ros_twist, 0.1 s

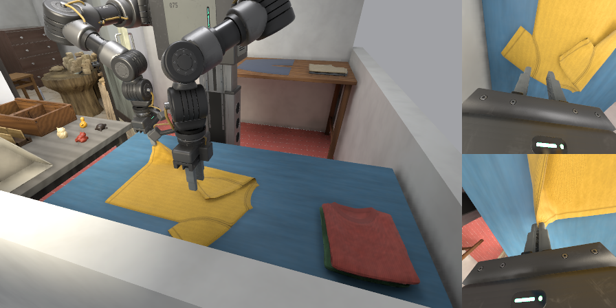R 407 -52 85, -13 -1 -99, 99 5 -13, 2. L 628 246 142, 0 0 -100, -100 -5 0, 32. Base. Camera 1040 496 527, -79 -29 -54, -34 94 -1

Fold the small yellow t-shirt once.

right_twist: {linear: {x: 0.025, y: -0.009, z: -0.037}, angular: {x: -0.01, y: 0.40, z: 0.00}}
right_gripper: {position: 0.002}
left_twist: {linear: {x: 0.000, y: 0.000, z: 0.000}, angular: {x: 0.00, y: 0.00, z: 0.00}}
left_gripper: {position: 0.032}
cmd_vel: {linear: {x: 0.000, y: 0.000}, angular: {z: 0.00}}
